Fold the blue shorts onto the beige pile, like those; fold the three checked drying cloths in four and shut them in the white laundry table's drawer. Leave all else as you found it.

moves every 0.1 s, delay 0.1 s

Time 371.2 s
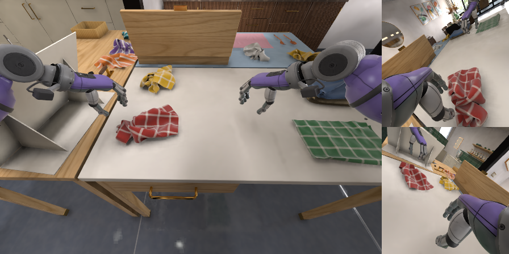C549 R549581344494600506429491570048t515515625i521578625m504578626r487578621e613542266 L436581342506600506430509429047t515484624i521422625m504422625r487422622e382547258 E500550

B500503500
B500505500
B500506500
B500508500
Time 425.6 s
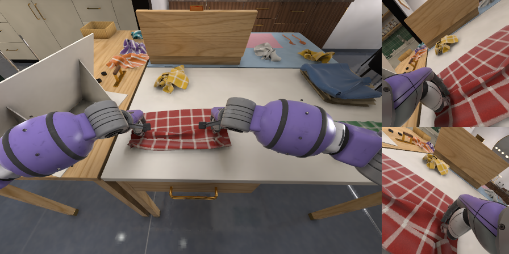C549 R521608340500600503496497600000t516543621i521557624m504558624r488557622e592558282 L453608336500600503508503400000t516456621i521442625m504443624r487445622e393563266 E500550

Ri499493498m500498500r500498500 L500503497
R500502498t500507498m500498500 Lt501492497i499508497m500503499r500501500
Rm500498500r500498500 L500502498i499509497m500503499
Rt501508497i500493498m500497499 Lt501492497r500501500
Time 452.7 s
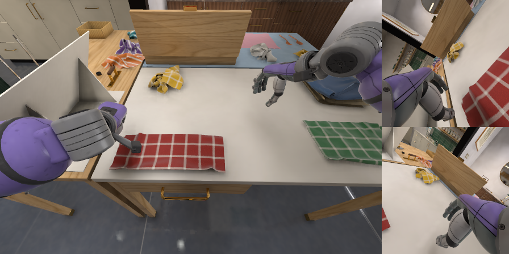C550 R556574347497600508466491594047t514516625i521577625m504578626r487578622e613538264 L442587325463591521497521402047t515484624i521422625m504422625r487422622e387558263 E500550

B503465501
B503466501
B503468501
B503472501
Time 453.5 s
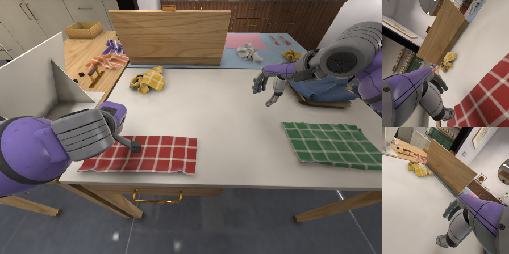C550 R556574347497600508466491594047t514516625i521577625m504578626r487578622e613538264 L441587325463590521497521402047t515484624i521422625m504422625r487422622e388558263 E500550

B506493500
B513485500
B519477500
B523471500
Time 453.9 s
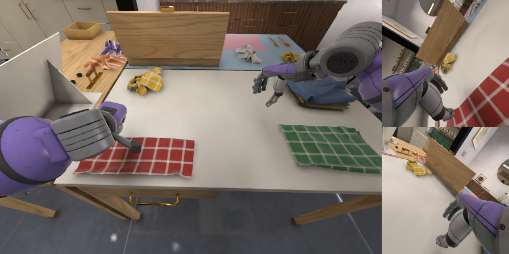C549 R556573347497600509466491594047t514516625i521577625m504578626r487578622e614539263 L442587325463591521497521402047t515484624i521422625m504422625r487422622e388558263 E500550

R501501501 B526467500
B528466500
B527467499
B524470500
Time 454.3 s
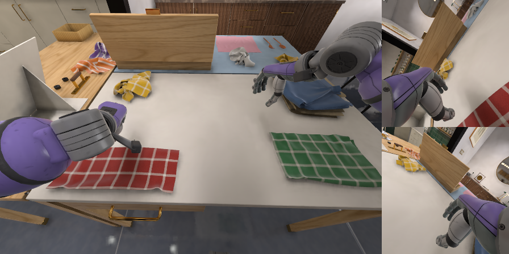C549 R556574347497600508466491594047t514516625i521577625m504578626r487578622e613538263 L441587325463591521497521402047t515484624i521422625m504422625r487422622e387558262 E500550

B521475500
B515481500
B509489500
hold
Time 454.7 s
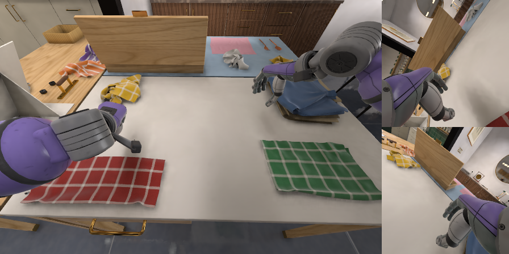C550 R556574347497600508466491594047t514516625i521577625m504578626r487578622e613538263 L441587325463591521497521402047t515484624i521422625m504422625r487422622e387558262 E500550

hold
hold
hold
hold
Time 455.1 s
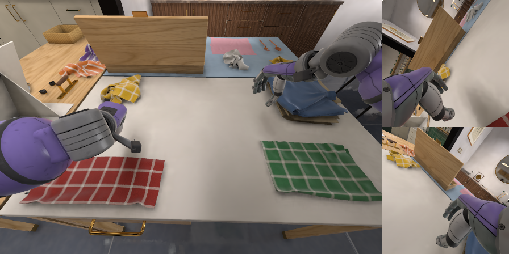C549 R556574347497600508466491594047t514516625i521577625m504578626r487578622e615538264 L442587325463591521497521402047t515484624i521422625m504422625r487422622e389558263 E500550

hold
hold
L500499503500502500500
L500498506499504501500
L500496510499507502500
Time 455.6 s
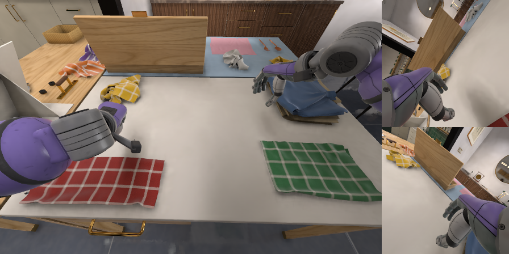C549 R556574347497600508466491594047t514516625i521577625m504578626r487578622e614538264 L442587325463591521496521402047t515484624i521422625m504422625r487422622e388557263 E500550

L499496513498510502500
L499495516498512502500
L498494518498514503500
L498495517498514503500
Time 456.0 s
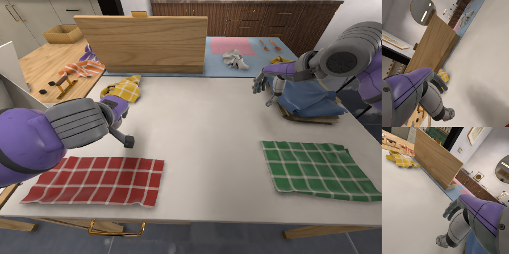C549 R556574347497600508466491594047t514516625i521577625m504578626r487578622e614538264 L441586330463590523483518403047t515484624i521422625m504422625r487422622e387554263 E500550

L497496517499515503500
L497497517499515504500
L497498516499515504500
L497499515499514504500
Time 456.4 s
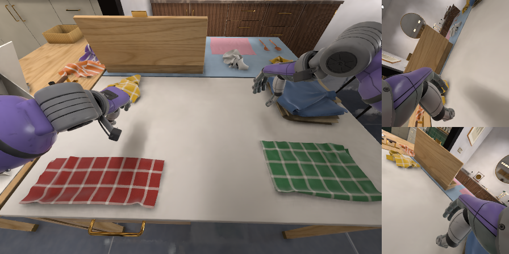C549 R556574347497600508466491594047t514516625i521577625m504578626r487578622e614538264 L440584338464589529462514409047t515484624i521422625m504422625r487422622e385551261 E500550

L496500514500514504500
L495501513500514504500
L494502513500514504500t500499500r500502500
L492502512501514504500t500495500i500503500m500502500
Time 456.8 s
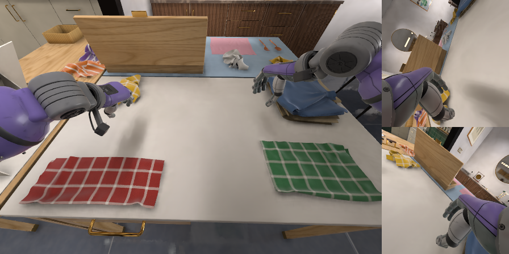C550 R556574347497600508466491594047t514516625i521577625m504578626r487578622e614538264 L439584344465587535443510418047t515484624i521422625m504422625r487422622e383548260 E500550

L491503511501514504500t500499500i500502500r500501500
L491504510501515504500t500495500i500503500
L490505511501515504500t501500500i500501500
L489505511501514504500t500501500r500501500
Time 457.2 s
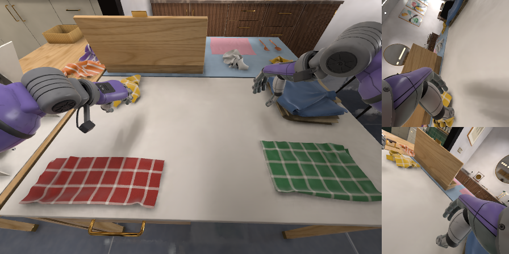C549 R556574347497600508466491594047t514516625i521577625m504578626r487578622e614538264 L436585349468584543427507432042t515481624i521424625m504424625r487423622e382546259 E500550

L488505511501514503500t500502500i500499500
L488505512502515503500
L487506513502515503500
L485507513502515503500e500494503
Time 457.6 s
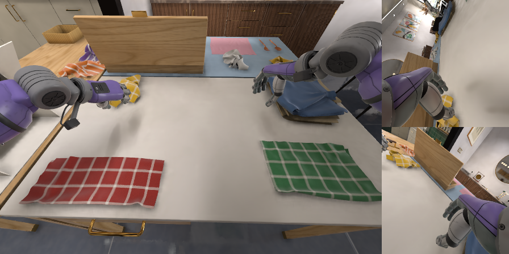C550 R556574347497600508466491594047t514516625i521577625m504578626r487578622e614538264 L431587354473582551414504449043t515482624i521424625m504424625r487424622e381544258 E500550

L484508514503514503500
L482509515503514503500
L481511515502515502500
L482510514502514502500
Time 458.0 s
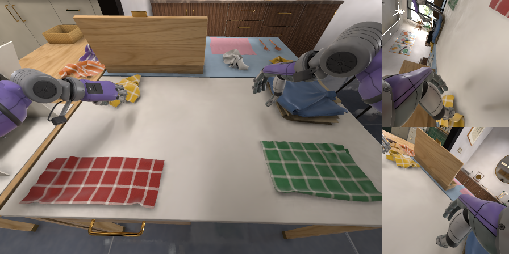C549 R556574347497600508466491594047t514516625i521577625m504578626r487578622e614538264 L425590360481579558406501467043t515482624i521424625m504424625r487424622e381543259 E500550

L485509512502512502500
L488507509502509501500
L491505507502506501500
L495503504501503501500
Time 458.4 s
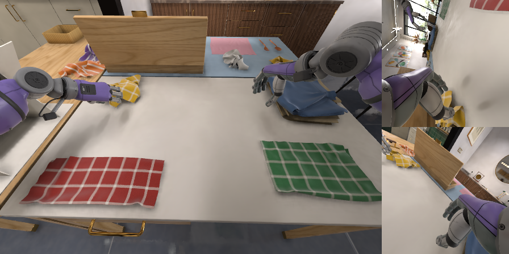C550 R556574347497600508466491594047t514516625i521577625m504578626r487578622e614538264 L418593365490577563401500484043t515482624i521424625m504424625r487424622e384547263 E500550

hold
L500500500500500500500
hold
hold
L500501501
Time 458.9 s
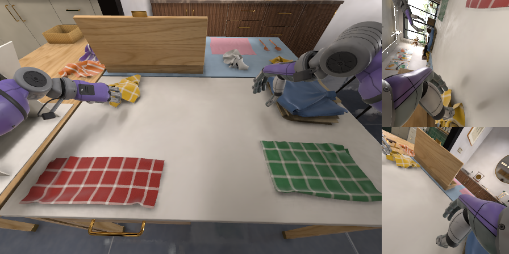C550 R556574347497600508466491594047t514516625i521577625m504578626r487578622e614538264 L417594366491577564401500487043t515482624i521424625m504424625r487424622e385548264 E500550

L500503503
L500505504
L499507506
L499508507
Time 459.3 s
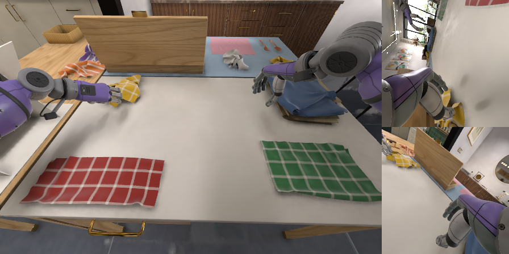C550 R556574347497600508466491594047t514516625i521577625m504578626r487578622e614538264 L417596368491577564401500487043t515482624i521424625m504424625r487424622e386549265 E500550

L499510508
L499510509
L498510509t500498500i500502500m500502500r500502500
L499510509t500495500i500503500
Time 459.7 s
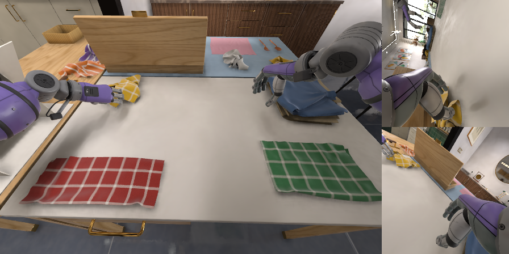C550 R556574347497600508466491594047t514516625i521577625m504578626r487578622e614538264 L417600371491577564401500487043t515482624i521424625m504424625r487424622e388551268 E500550

L499510509t500498500i500502500
L499509508t500495499i500503499m500502499
L499507506t500501500i500499500m500501500
L499506505i500499500
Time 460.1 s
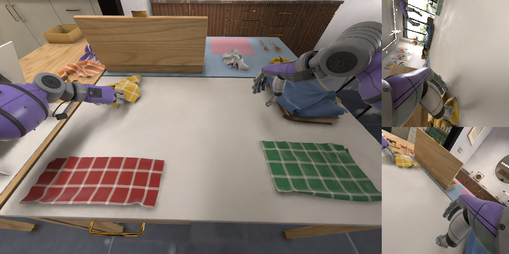C550 R556574347497600508466491594047t514516625i521577625m504578626r487578622e614538264 L416603375491577564401500487036t515478624i521428625m504426625r487426622e392553271 E500550

L500504504
hold
hold
Lt500498500i500502500m500503500r500503500
Lt500497500i500501500m500501500
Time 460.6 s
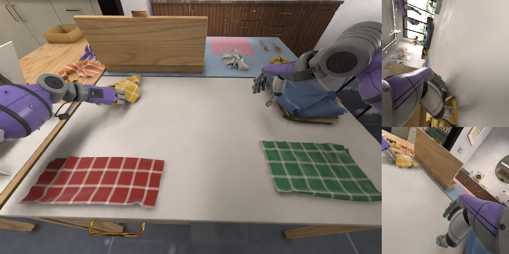C550 R556574347497600508466491594047t514516625i521577625m504578626r487578622e614538264 L416605376491577564401500487038t515480624i521426625m504427625r487426622e394554273 E500550

Lt501491498i500505499m500503499
Lt500499500i500500501m500501500
Lt500495499i500503500m500503500r500502500
Lt499502501i500500501m500501500
Lt500499500i500503499
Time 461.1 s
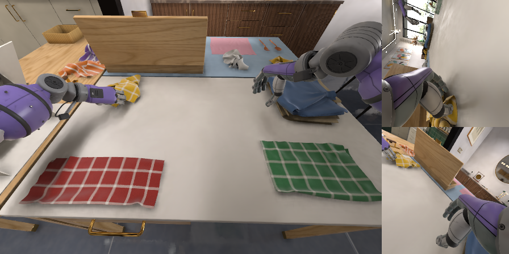C550 R556574347497600508466491594047t514516625i521577625m504578626r487578622e614538264 L416605376491577564401500487029t515474624i521429625m504430625r487430622e394554273 E500550

Lt500492499i500506499m500502500
Lt500499500i500502500m499500500r500503500
Lt500494499i500504500m500502500
Lt500504501i500498501m499500500
Lt500496499i500503499m500502499
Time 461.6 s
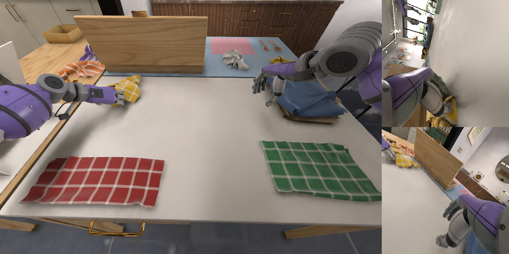C550 R556574347497600508466491594047t514516625i521577625m504578626r487578622e614538264 L416605376491577564401500487022t515470623i521434625m504432625r487433622e394554273 E500550

Lt500502501i500501500m500501500r500502500
Li500501500m501500500
Lt500495499i500504499m500501500r500502500
Lt500500501i500501500m500501500
Lt500498500m499500500
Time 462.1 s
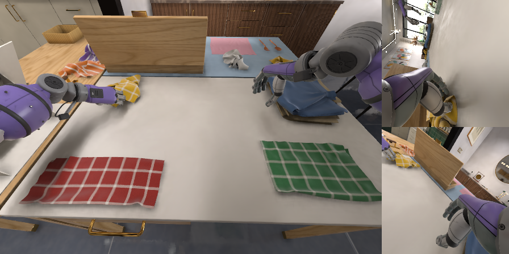C550 R556574347497600508466491594047t514516625i521577625m504578626r487578622e614538264 L416605376491577564401500487019t515469624i521436625m504433625r487435622e394554273 E500550

Lt501493498i500503499m500502499
Lt500499500i500502500m500504500r500502500
Li500502501m500504501
Lr500502500
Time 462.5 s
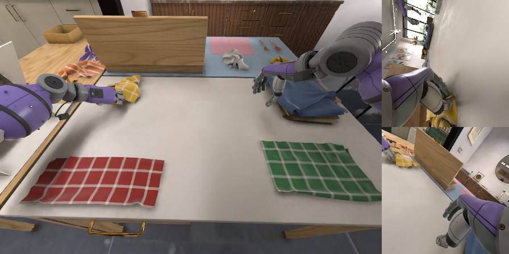C550 R556574347497600508466491594047t514516625i521577625m504578626r487578622e614538264 L416605376491577564401500487013t516465623i521438624m504436624r487436622e394554273 E500550

Lt500498500i500501500m500499500r500504500
Lt501489497i500506498m500502499r500505500
Lt500501500i501500500m500502500r500500499
Lt499501501i500501501r500501500
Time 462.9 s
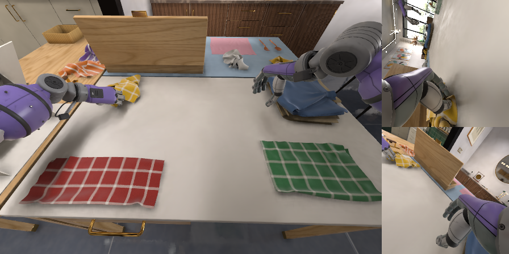C550 R556574347497600508466491594047t514516625i521577625m504578626r487578622e614538264 L416605376491577564401500487008t516462623i521441624m504437625r487441622e394554273 E500550

Lt499503501i500499500m500499500r500502500
Lt501491498i499505498m500502499
Lt502482494i499510496m500505498r500504500
Lt502483494
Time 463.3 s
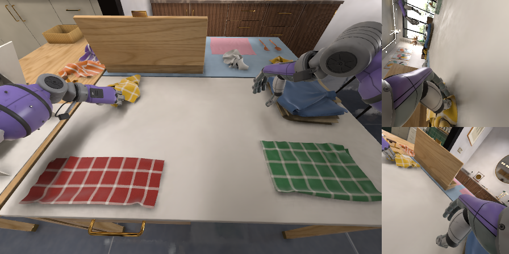C550 R556574347497600508466491594047t514516625i521577625m504578626r487578622e614538264 L416605376491577564401500487005t516461623i521443624m504439625r487443622e394554273 E500550

Li500507498
Lt501488495
Li500508497m500502499r500501500
Li499509497
Lt502489495
hold
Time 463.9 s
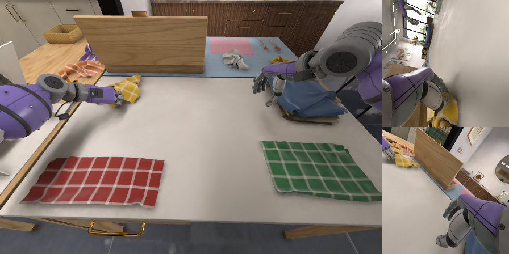C550 R556574347497600508466491594047t514516625i521577625m504578626r487578622e614538264 L416605376491577564401500487000t515456622i520444624m504444623r487445622e394554273 E500550

Lt502488495i500509497
Lr500501500
hold
Lm501502500
hold
L500497499
L501492498499499499500
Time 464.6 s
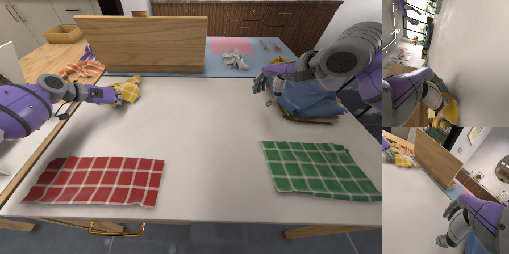C550 R556574347497600508466491594047t514516625i521577625m504578626r487578622e614538264 L416605376491577564401500487000t515456622i521444625m504444624r487446622e394554273 E500550

L503485497498498499500
L504481496497498499500i499510497e492486497
L507475495497497498500
L508471494496496497500t502488495
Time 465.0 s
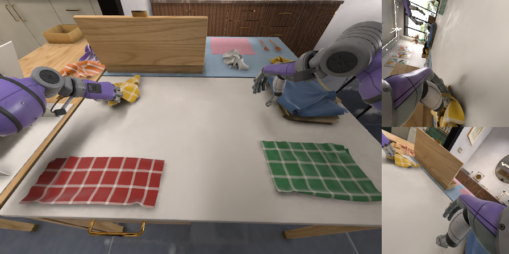C550 R556574347497600508466491594047t514516625i521577625m504578626r487578622e614538264 L417598374491579561401501484000t515456622i521444625m505444624r487446622e391551272 E500550

L511469494496495496500t503487495m500503499r500501500
L512470494496493495500
L515471494495492494500
L516471495495492494500i499510496r500501500
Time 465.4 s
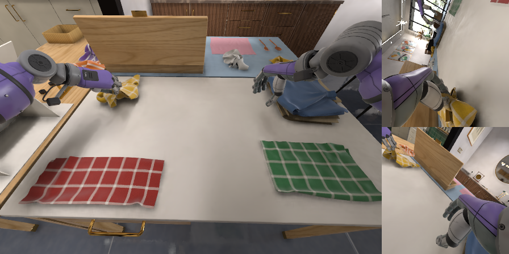C550 R556573347497600508466491594047t514516625i521577625m504578626r487578622e614538264 L422586371490582556403506475000t514456622i521444625m504444624r487447622e388545270 E500550

L517473495496492494500
L519474495496491494500
L520474495497491493500e498487501
L521475496497491493500
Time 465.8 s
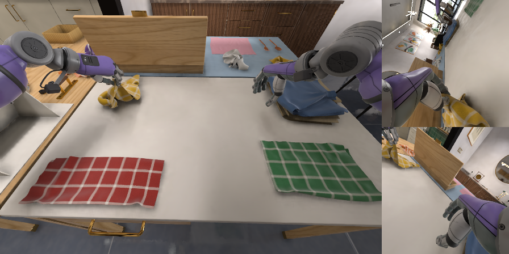C549 R556573347497600508466491594047t514516625i521577625m504578626r487578622e614538264 L430575369491586549408512463000t514456622i521444625m504444624r487448622e387540270 E500550

L521475496497490493500
L522476495497490492500
L521476494498491492500
L521476494498492492500
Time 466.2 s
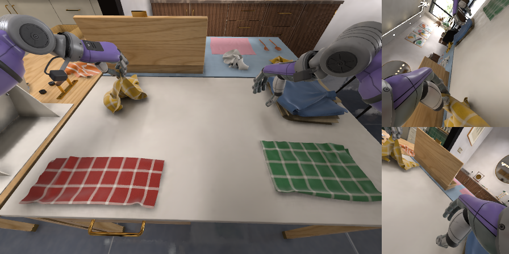C550 R556574347497600508466491594047t514516625i521577625m504578626r487578622e614538264 L438565367494589545416520450000t514456622i521444625m504444624r487448622e386536270 E500550

L522476494498492492500
L523478495499492493500
L524479495499492493500
L524479494499493492500
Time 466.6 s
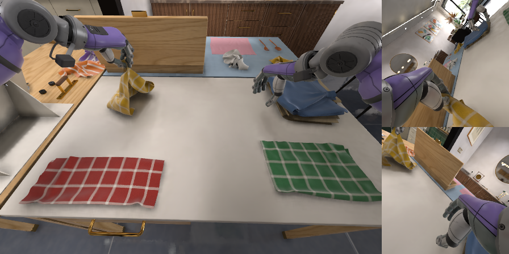C550 R556574347497600508466491594047t514516625i521577625m504578626r487578622e614538264 L448555365499590543424527440000t514456622i521444625m504444624r487448622e387533272 E500550

L524479493499493492500
L524479494500493493500
L525479494501492493500e506493508
L525482494501492492500e506494508
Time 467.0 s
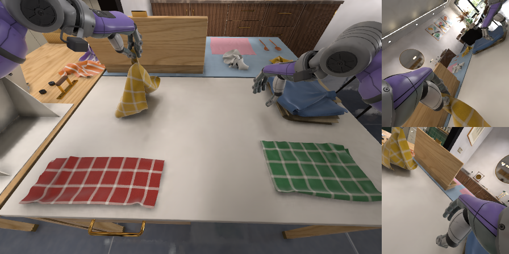C550 R556574347497600508466491594047t514516625i521577625m504578626r487578622e614538264 L458546362504590542434534433000t514456622i521444625m504444624r487448622e389532275 E500550

L526482493500493492500
L526482492500493492500
L526481492501492492500
L526482492501492491500
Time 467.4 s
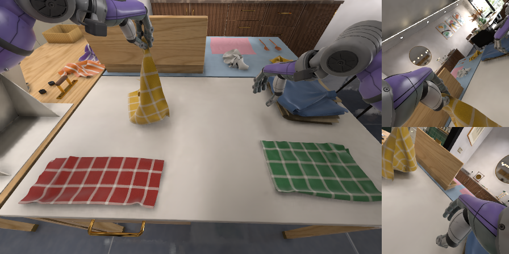C550 R556573347497600508466491594047t514516625i521577625m504578626r487578622e614538264 L469539359509589544446542426000t514456622i521445625m504444624r487448622e392529278 E500550

L526484492501492491500
L527484492502492491500
L525486492502492492500
L521489493501494493500
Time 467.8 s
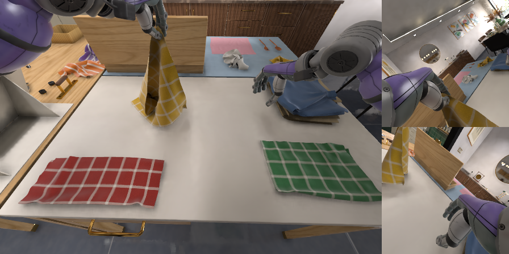C550 R556573347497600508466491594047t514516625i521577625m504578626r487578622e614538264 L481531356516587547463550422000t514456622i521445625m504444624r487448622e399529285 E500550

L517491494501495495500
L512494496501496496500
L508496498
L503499499
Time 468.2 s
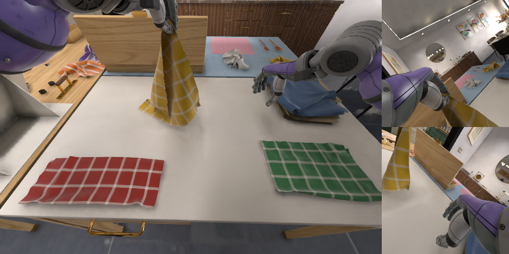C550 R556573347497600508466491594047t514516625i521577625m504578626r487578622e614538264 L486528354518585549470553420000t514456622i521445625m504444624r487448622e403529288 E500550

hold
hold
hold
hold
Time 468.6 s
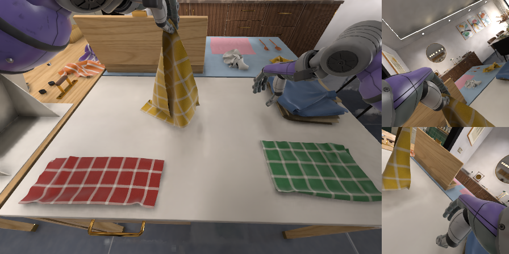C550 R556573347497600508466491594047t514516625i521577625m504578626r487578622e614538264 L487528354519585549470553420000t514456622i521445625m504444624r487448622e404529289 E500550

hold
hold
hold
hold
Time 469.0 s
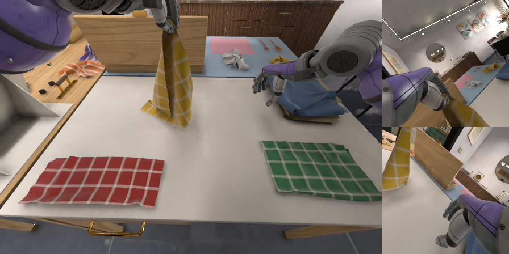C550 R556573347497600508466491594047t514516625i521577625m504578626r487578622e614538264 L487528354518585549470553420000t514456622i521445625m504444624r487448622e404529289 E500550

hold
hold
hold
hold
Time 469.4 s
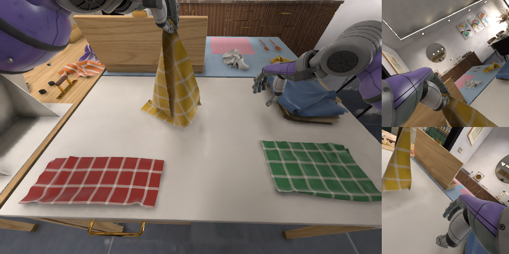C550 R556573347497600508466491594047t514516625i521577625m504578626r487578622e614538264 L487528354518585549470553420000t514456622i521445625m504444624r487448622e404529289 E500550

hold
hold
hold
hold
